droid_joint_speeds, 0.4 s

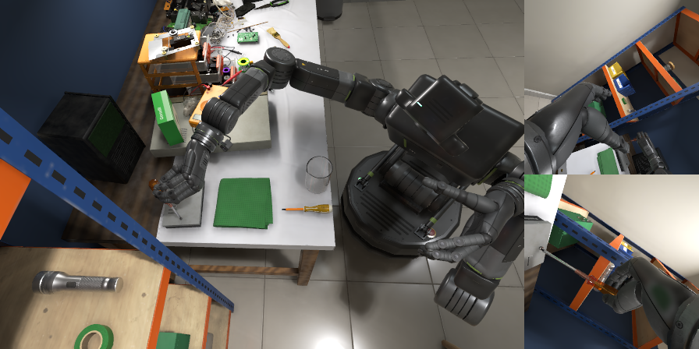R joints -32 129 79 74 90 -28 -75, 839 -340 948, 92 -35 -18, 34 94 -10, 15, tips 15 30 124, 21 60 125, 4 60 124, -13 59 121, -28 57 110. L joints 109 9 -11 136 27 -116 122, 529 98 1048, 57 -82 5, -82 -57 8, 96, tips 15 12 123, 21 -106 124, 4 -106 125, -13 -107 122, -28 -104 102. Torso joints 6. Camera 847 72 1530, -30 -42 -86, -74 67 -7

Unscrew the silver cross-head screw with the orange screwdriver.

[0.10, 0.35, -0.20, 0.09, -1.50, -0.69, 1.81, 1.00, 0.000, 0.000, 0.000, 0.000, 0.000, 0.000, 0.000, 0.000, 0.000, 0.000, 0.000, 0.000, 0.000, 0.000, 0.000, 0.01, 0.00, 0.00, 0.00, 0.00, 0.00, 0.00, 0.00, 0.000, 0.000, 0.000, 0.000, 0.000, 0.000, 0.000, 0.000, 0.000, 0.000, 0.000, 0.000, 0.000, 0.000, 0.000, -0.001]
